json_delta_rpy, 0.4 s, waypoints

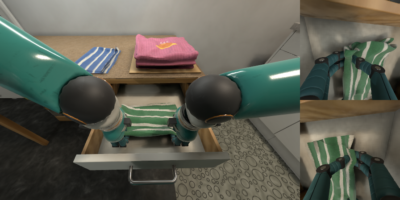R 356 -92 710, 25 0 -97, -97 -3 -25, 0, tips 0 -8 144, 12 10 146, -12 9 146. L 355 92 708, 25 1 -97, 97 2 25, 4, tips 0 9 143, 12 -12 145, -12 -12 145. Base. Head 0 46. Camera 189 0 1045, 70 0 -72, 0 -100 0

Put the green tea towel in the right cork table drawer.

{"right": {"position": {"x": -1.0, "y": 0.8, "z": 0.5}, "rotation": {"roll": 0.0, "pitch": 2.8, "yaw": -0.1}, "grip": 0.31, "thumb": {"thumb_x": 0.0, "thumb_y": -20.5, "thumb_z": 1.5}, "index": {"index_x": 0.0, "index_y": 17.7, "index_z": 0.7}, "middle": {"middle_x": 0.0, "middle_y": 18.3, "middle_z": 0.7}}, "left": {"position": {"x": -0.3, "y": -0.2, "z": 1.2}, "rotation": {"roll": 0.0, "pitch": 2.8, "yaw": 0.0}, "grip": 0.31, "thumb": {"thumb_x": 0.0, "thumb_y": 18.9, "thumb_z": 1.8}, "index": {"index_x": 0.0, "index_y": -15.3, "index_z": 0.9}, "middle": {"middle_x": 0.0, "middle_y": -16.1, "middle_z": 1.3}}, "base": {"forward": -0.1, "left": 0.1, "turn_left": 0.0}}
